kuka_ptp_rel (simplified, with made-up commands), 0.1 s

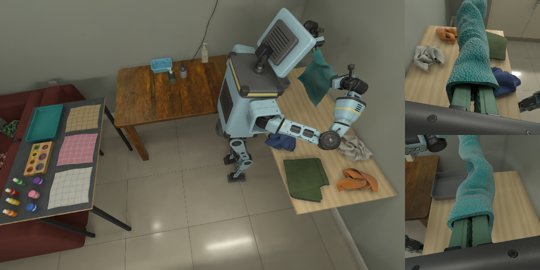R joints 97 41 -57 97 -56 68 -41, 455 -70 1317, 1 88 -47, 99 7 15, 3. L joints 80 35 -28 96 -69 88 -36, 455 125 1313, 1 -88 -47, -99 6 -13, 6. Torso joints 509. Base. Camera -406 -939 2207, 5 55 -83, 99 -14 -4

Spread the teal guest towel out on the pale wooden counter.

R: PTP_REL {A1 -0.51, A2 -0.24, A3 0.35, A4 0.27, A5 -0.41, A6 0.10, A7 -2.62}
R: GRIP(0.0)
L: PTP_REL {A1 -0.38, A2 0.03, A3 0.42, A4 0.10, A5 -0.04, A6 0.45, A7 -3.06}
L: GRIP(6.9)
